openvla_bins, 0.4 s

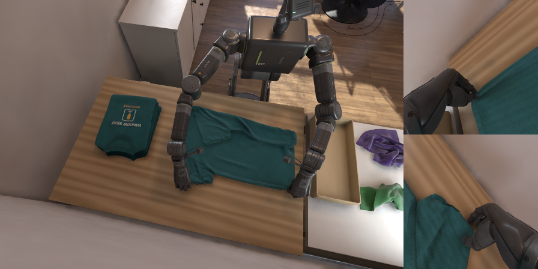R -75 232 1050, 1 41 91, 17 90 -40, 34, tips 15 23 124, 21 72 125, 4 72 125, -13 72 121, -28 73 109. L 436 273 1017, 2 40 92, 26 -89 38, 0, tips 15 -41 125, 21 -53 127, 2 -50 127, -12 -47 122, -28 -49 110. Base. Camera 1070, -1 -40 -92

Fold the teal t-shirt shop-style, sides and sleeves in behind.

127 125 130 128 128 128 59 128 131 128 128 123 128 128 123 128 128 123 128 128 123 128 128 128 128 128 128 128 0 128 128 128 128 128 128 128 128 128 128 128 128 128 128 128 128 128 128
